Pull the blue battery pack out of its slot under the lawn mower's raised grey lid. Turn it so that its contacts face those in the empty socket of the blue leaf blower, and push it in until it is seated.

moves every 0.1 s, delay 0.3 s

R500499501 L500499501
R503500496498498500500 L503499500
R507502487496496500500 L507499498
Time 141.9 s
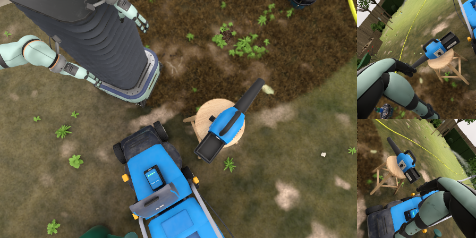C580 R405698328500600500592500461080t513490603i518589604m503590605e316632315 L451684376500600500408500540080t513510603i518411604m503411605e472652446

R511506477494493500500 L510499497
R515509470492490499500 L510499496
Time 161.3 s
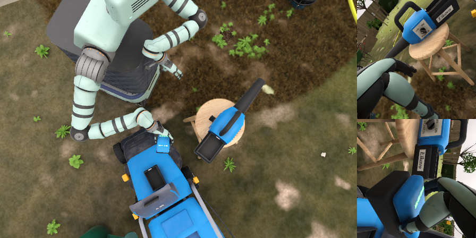C580 R474784274494576436600501492062t513503605i518578606m504578606e380742281 L483771362500600501408500540080t513510603i518411604m503411605e516738421

R546469499499513500500t502538493i499477499m499486499e571512519
R545470493499512500500e566499514
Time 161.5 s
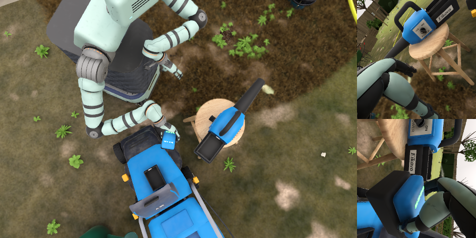C580 R483778277487576437598500480062t513503605i518578605m504578605e393753286 L483771362500600501408500540080t513510603i518411604m503411605e516738420

R545471489499512500500e562490510
R545473487499511500500
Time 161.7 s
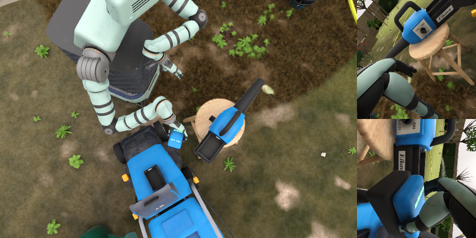C580 R495770277478576439594501467062t513503605i519578605m505578605e416761293 L483772362500600501408500540080t513510603i518411604m503411605e516738421

R544473486499511500500
R544472485499511499500
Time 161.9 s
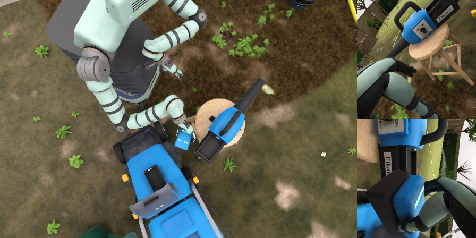C580 R505765275472576441591501458062t514503605i518578605m504578606e430759296 L483772362500600501408500540080t513510603i518411604m503411605e516738421

R543474486498510499500
R539486487498509499500
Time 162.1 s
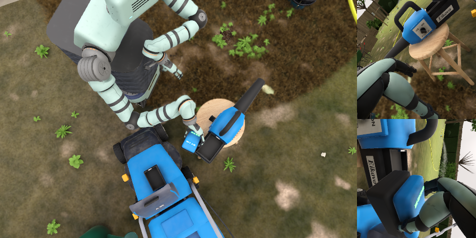C580 R513761272468576443588501453062t514503605i518578605m504578606e436757297 L483772362500600501408500540080t513510603i518411604m503411605e516738421

R533499489499508499500
R519508492499505499500
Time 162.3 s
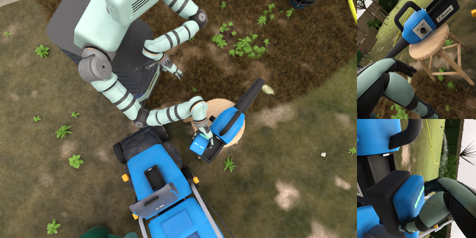C580 R522756269464576446584501445062t514503605i518578605m504578606e448751299 L483772362500600501408500540080t513510603i518411604m503411605e516738420

R506511497e504493498
R500507499
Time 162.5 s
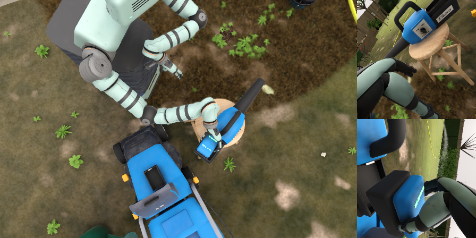C580 R532755266459575449579501438062t514503605i518578605m504578606e461741302 L483772362500600501408500540080t513510603i518411604m503411605e516737420

hold
hold
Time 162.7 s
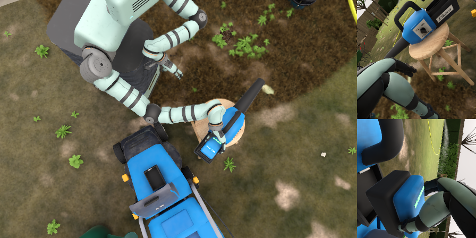C580 R534758265458575449578500437062t514503605i518578605m504578606e462740302 L484772362500600500408500540080t513510603i518411604m503411605e516737420

hold
hold
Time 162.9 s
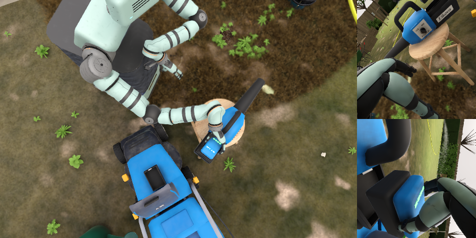C580 R534759265459575449578500437062t514503605i518578605m504578606e461740301 L483772362500600501408500540080t513510603i518411604m503411605e516737420

hold
R498496501
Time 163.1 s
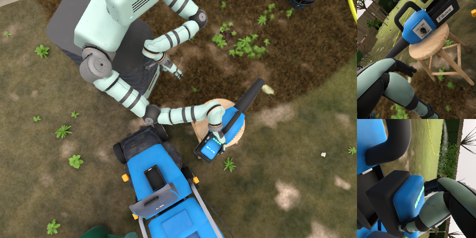C580 R534759265459575449578500437062t514503605i518578605m504578606e461740301 L483772362500600500408500540080t513510603i518411604m503411605e516737420

hold
hold
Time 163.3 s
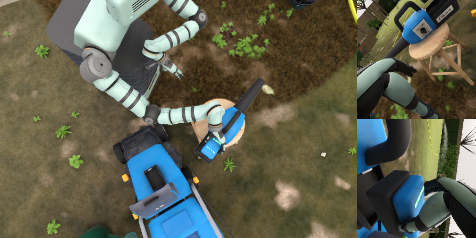C580 R534760265459575449578500437062t514503605i518578605m504578606e461740301 L483772362500600500408500540080t513510603i518411604m503411605e516737420

hold
R500503504498501499500
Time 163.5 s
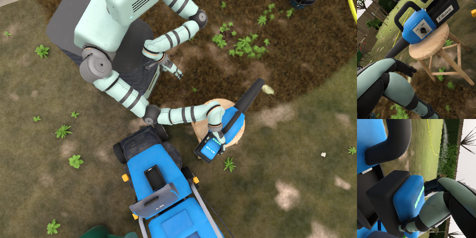C580 R534760265459575448578500437062t514503605i518578605m504578606e461740301 L483772362500600500408500540080t513510603i518411604m503411605e516737420

R501511506495501499500
R502514506494501499500
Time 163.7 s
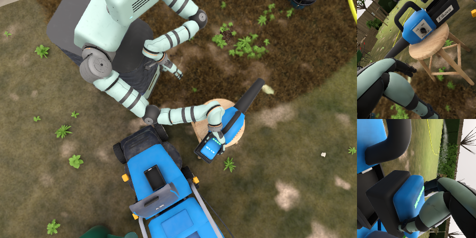C580 R534760265459575448578500437062t514503605i518578605m504578606e461740301 L483772362500600500408500540080t513510603i518411604m503411605e516737420

R502513506495501499500
R501509505497500499500
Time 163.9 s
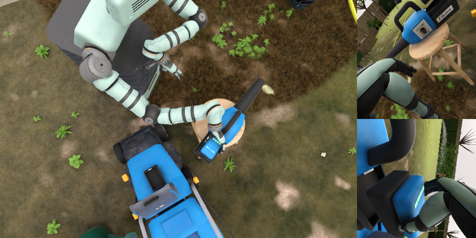C580 R534762265459574447577498437062t514503605i518578605m504578606e461740301 L483772362500600500408500540080t513510603i518411604m503411605e516737420

R500504503
R500500503
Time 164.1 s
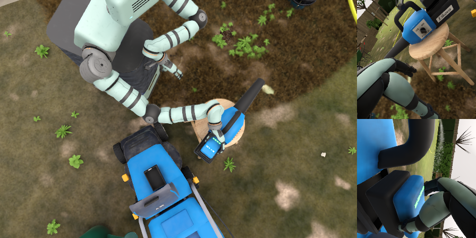C580 R535766266459572444577494436062t514503605i518578605m504578606e461742302 L483772362500600501408500540080t513510603i518411604m503411605e516737420

R500498503501500499500
R499497502502500498500
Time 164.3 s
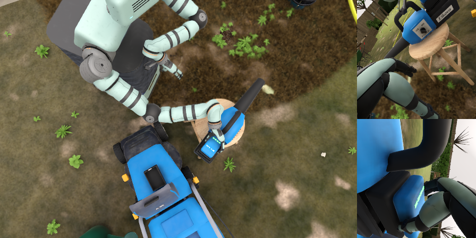C580 R535769267459571443577493436062t514503605i518578605m504578606e461743304 L483772362500600500408500540080t513510603i518411604m503411605e516737420

R498497501503499497500
R497497502503499498500
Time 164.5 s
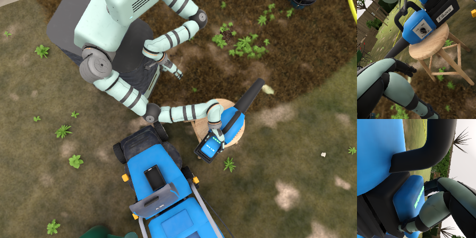C580 R535769267459572443577493436062t514503605i518578605m504578606e461743304 L483772362500600500408500540080t513510603i518411604m503411605e516737420

R497497503502500500500
R499497501502500502500
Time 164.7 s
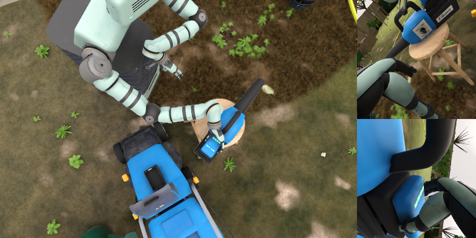C580 R535769267461573445577493436062t513503605i518578605m504578606e460743303 L483772362500600500408500540080t513510603i518411604m503411605e516737420

R501499500504500504500
R501501500
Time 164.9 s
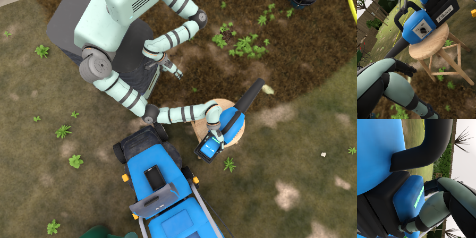C580 R535770267462575446577494437062t514504605i518578605m504578606e459744303 L483772362500600501408500540080t513510603i518411604m503411605e516737420

R501503500501500501500
R500501500
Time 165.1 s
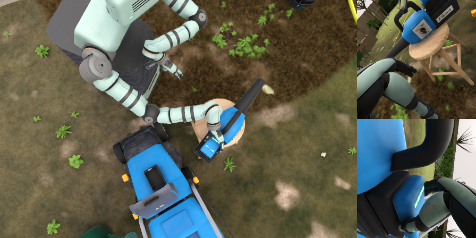C580 R535770267460575447577496436062t514503605i518578605m504578606e459743303 L483772362500600501408500540080t513510603i518411604m503411605e516737420

hold
hold
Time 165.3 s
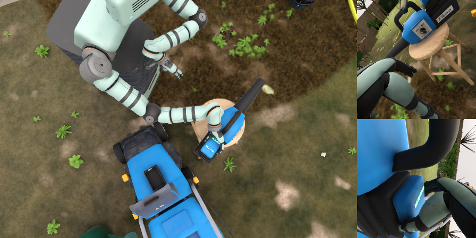C580 R535772266459575449577499436062t514503605i518578605m504578606e461742303 L483772362500600500408500540080t513510603i518411604m503411605e516737420

hold
R499500502
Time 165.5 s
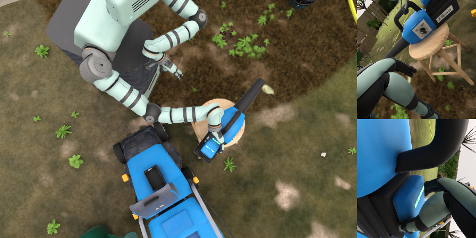C580 R535773266458575449577499436062t514503605i518578605m504578606e461742303 L483772362500600501408500540080t513510603i518411604m503411605e516737420

R499504502
R499506502
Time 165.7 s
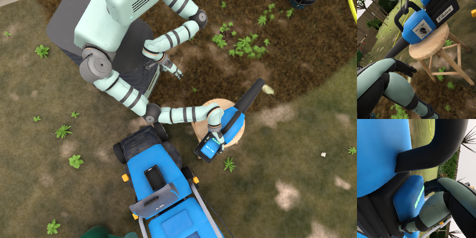C580 R535772266458575449577499436062t514503605i518578605m504578606e461742303 L483772362500600500408500540080t513510603i518411604m503411605e516737420

R499506501
R499506501
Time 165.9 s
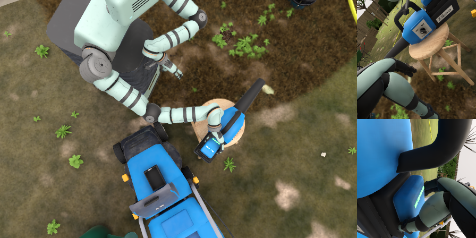C580 R535774266458575449577499436062t514503605i518578605m504578606e461742303 L483772362500600500408500540080t513510603i518411604m503411605e516737420

R499508501
R499509502500500501500t505538493i499477499
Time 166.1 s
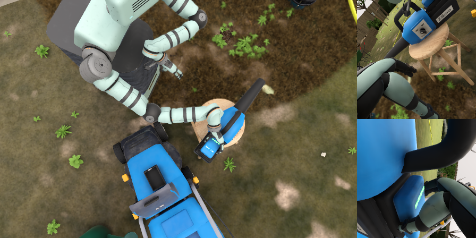C580 R535775266459575449577499436062t513503605i518578605m504578606e461743304 L483771362500600500408500540080t513510603i518411604m503411605e516737420

R499511501
Rt505538493i501476499m501488499
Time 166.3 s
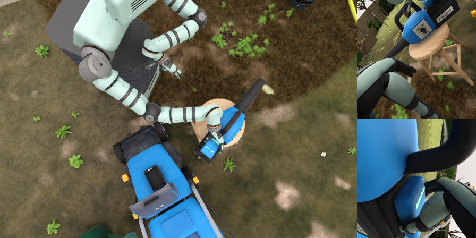C580 R535776266459575449577498436062t511504605i517578605m503578606e461743304 L483771363500600500408500540080t513510603i518411604m503411605e516738421

hold
Rt506536494
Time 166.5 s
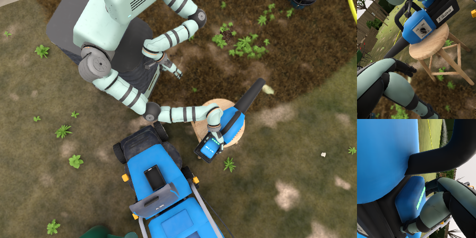C580 R536776266459575448577498436062t509504604i515578605m502579605e461742305 L483771363500600500408500540080t513510603i518411604m503411605e516738421

R498508500
R498503500
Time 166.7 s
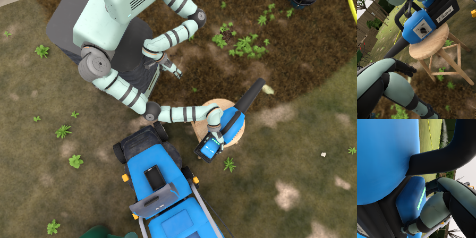C580 R536776266459575448577498436062t508504604i515578605m502579605e461742305 L483771363500600500408500540080t513510603i518411604m503411605e516738421

R498498501
R498494501t506535495i501478500m501489499
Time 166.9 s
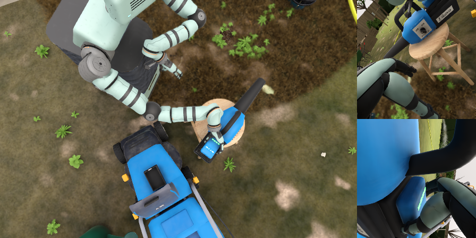C580 R536776266459575449577498436062t508504604i515578605m502579605e461742305 L483771363500600500408500540080t513510603i518411604m503411605e516739421

R498491501
R498491501
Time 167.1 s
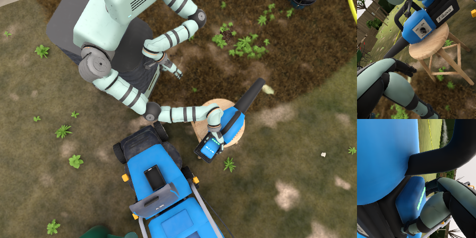C580 R536776266459575449577498436062t509504604i516578605m503579605e461743304 L483772363500600500408499540080t513510603i518411604m503411605e516739421

R498491501t501537494i499476499
Rt501539493i499475499m500488499
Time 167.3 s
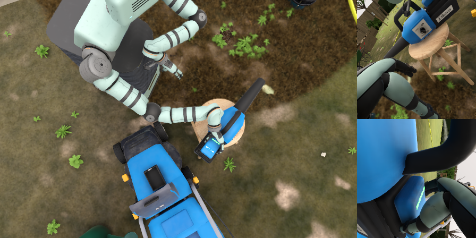C580 R536775266459575449577499436062t512503605i518578605m504579605e461743304 L484772362500600501408499540080t513510603i518411604m503411605e516738421

R499494502t501540492i499474499m500487499
hold
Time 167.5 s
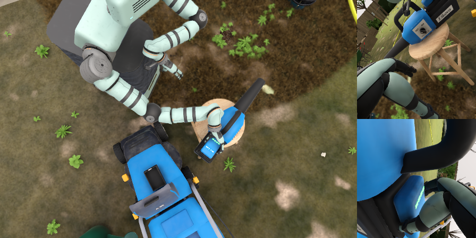C580 R536775266458575449577499436062t513503605i518578605m504579605e461743304 L484772362500600501408500540080t513510603i518411604m503411605e516738420

Rt501543490i499471498m500486499
R499495502i499472498
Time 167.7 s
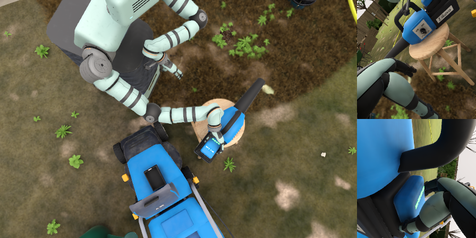C580 R535774266458575449577499436062t512504605i518578605m504579605e461743304 L483771362500600500408500540080t513510603i518411604m503411605e516737420

R499489502t501542491
R499482502i499473498e503493497
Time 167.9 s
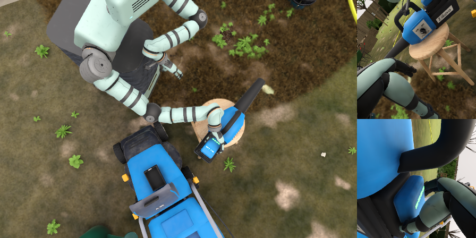C580 R535774266458575449577499436062t512504605i518578606m504579605e461743304 L483771362500600500408500540080t513510603i518411604m503411605e516737420

R499478502
R499478502t500541491m500487499
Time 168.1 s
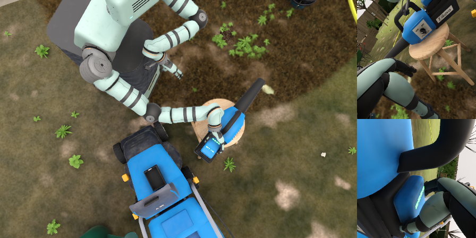C580 R535773266458575449577499436062t512504605i518578606m504579605e461743304 L483771362500600500408500540080t513510603i518411604m503411605e516737420

R499481502
R499484502
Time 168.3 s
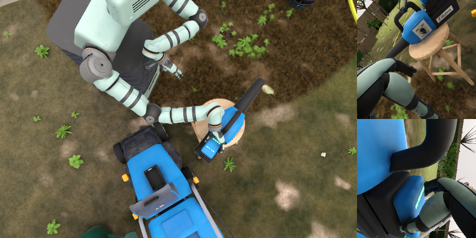C580 R535768266458575449577499436062t511504605i519578606m504579605e461741303 L483771362500600500408500540080t513510603i518411604m503411605e516737420

R499489502
hold
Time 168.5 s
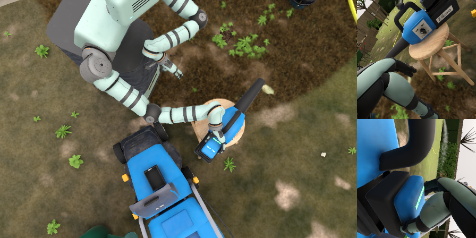C580 R535765266458575449577499436062t510504605i519578606m505579605e461741303 L483771362500600500408500540080t513510603i518411604m503411605e516737420

R499496502t502540492i498474499
hold
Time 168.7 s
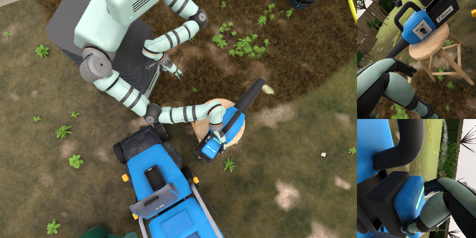C580 R535763266458575449577499436062t510504604i519578606m505579605e462740303 L483771362500600500408500540080t513510603i518411604m503411605e516737420

hold
hold
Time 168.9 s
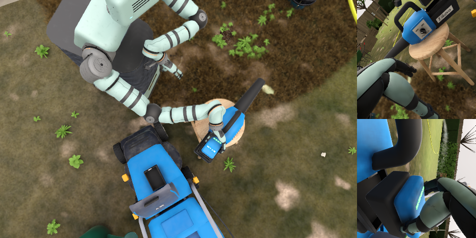C580 R535763266458575449577499436062t510504604i519578606m505579605e462740303 L483771362500600500408500540080t513510603i518411604m503411605e516737420

Rt503542491i498472498m499486499
R500497502
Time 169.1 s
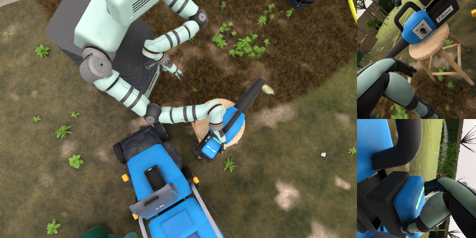C580 R535763266458575449577499436062t510504604i518578606m505579605e462740303 L483771362500600500408500540080t513510603i518411604m503411605e516737420

hold
hold
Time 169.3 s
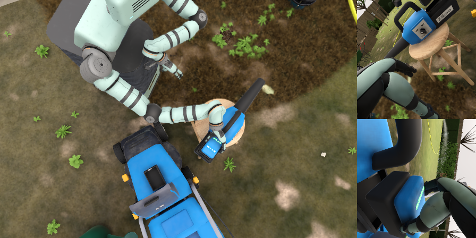C580 R535763266458575449577499436062t510504604i518578606m504579605e462740303 L483771362500600500408500540080t513510603i518411604m503411605e516737420

hold
R499500503497501498500
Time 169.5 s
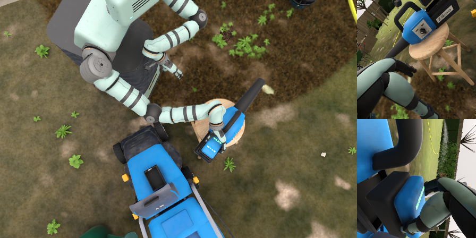C580 R536763266458575449577499436062t510504604i518578606m504579605e462740303 L483771362500600500408500540080t513510603i518411604m503411605e516737420

R498505504495501497500
R498507504494502497500
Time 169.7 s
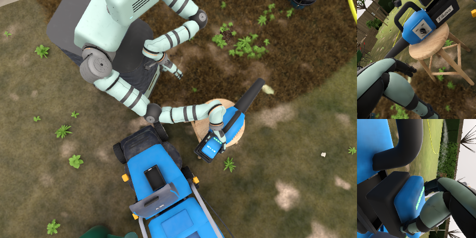C580 R536763266458575449577499436062t510504604i518578606m504579605e462740303 L483771362500600500408500540080t513510603i518411604m503411605e516737420

R499507504494502497500
R499505503
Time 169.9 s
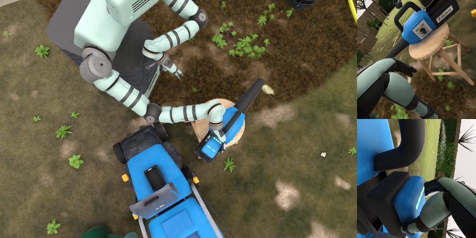C580 R536764267459574447576496435062t510504605i518578606m504579605e462741303 L483771362500600500408500540080t513510603i518411604m503411605e516737420

R499504502499500499500
R500501503
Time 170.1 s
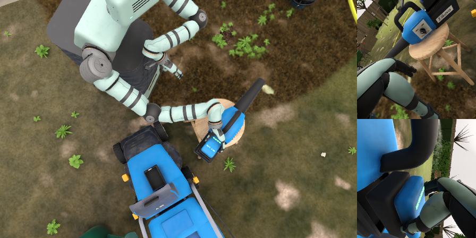C580 R535767267460573444575492435062t510504604i518578606m504579605e461742304 L483772362500600500408500540080t513510603i518411604m503411605e516737420

R500498503501500499500
R499497502502500498500
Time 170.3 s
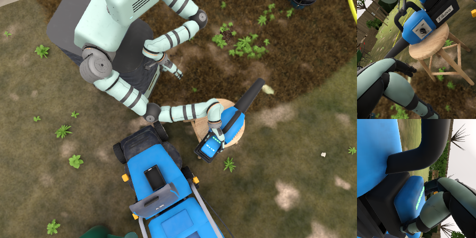C580 R536769267461572443575490435062t510504605i518578606m504579605e461743304 L483771362500600500408500540080t513510603i518411604m503411605e516737420

R498498501503500497500
R497498502503500498500
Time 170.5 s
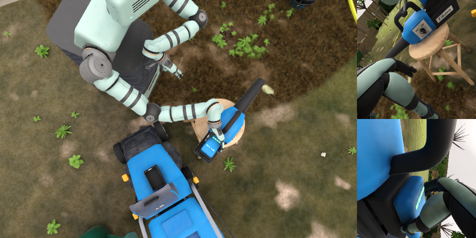C580 R536769267461573444575490434062t510504604i518578606m504579605e461744304 L483771362500600500408500540080t513510603i518411604m503411605e516737420

R497497502502500500500
R499497501503500502500
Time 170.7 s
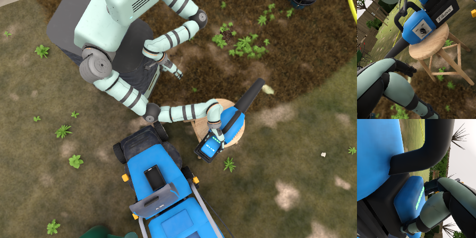C580 R535770267462575445575489434062t510504604i517578606m504579605e460744304 L483772362500600500408500540080t513510603i518411604m503411605e516737420

R501498500503500504500
R501501500502500503500
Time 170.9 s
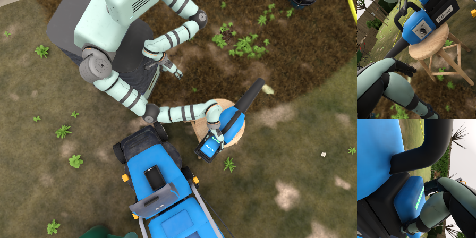C580 R535770267463576447575490434062t510504604i517578606m504579605e459744304 L483772362500600501408500540080t513510603i518411604m503411605e516737420

R500503500
R500501501
